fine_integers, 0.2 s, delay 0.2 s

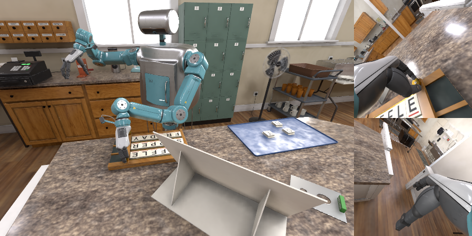R 421 -343 314, 0 0 -100, 100 0 0, 96, tips 15 -12 123, 21 106 124, 4 106 125. L 557 180 55, 0 0 -100, -61 -80 0, 8, tips 16 -30 124, 16 -62 125, 7 -45 63. Base. Camera 864 675 542, -72 -51 -48, -57 82 -1
42071,-34279,31410,22198,22212,35,9600,1505,-1202,12308,2120,10563,12425,406,10632,12533,55732,18015,5457,-29728,10034,26,840,1554,-3017,12391,1602,-6229,12485,683,-4485,6316,0,0,0

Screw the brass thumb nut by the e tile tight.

42070,-34232,31426,22196,22210,31,9600,1500,-1198,12309,2123,10560,12426,403,10630,12534,55762,18068,5455,-27426,15212,17,0,1863,-6202,10988,2121,-3124,11019,681,-4461,6385,-6,8,0
